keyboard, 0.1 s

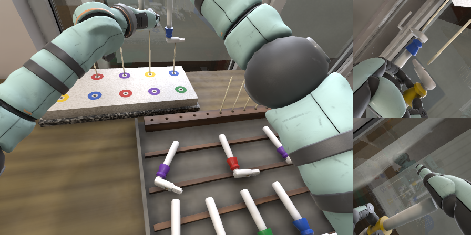R -84 98 546, -5 88 46, -45 -43 78, 25, tips 46 87 63, 22 121 81, 3 129 86. L -84 138 539, -24 0 97, -97 0 -24, 9, tips 14 -23 91, 15 -53 92, 6 -37 53. Base. Head -14 23. Camera 375, 7 71 70, 100 -10 0

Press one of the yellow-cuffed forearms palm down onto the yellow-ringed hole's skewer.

R> x1 L> s1 x9
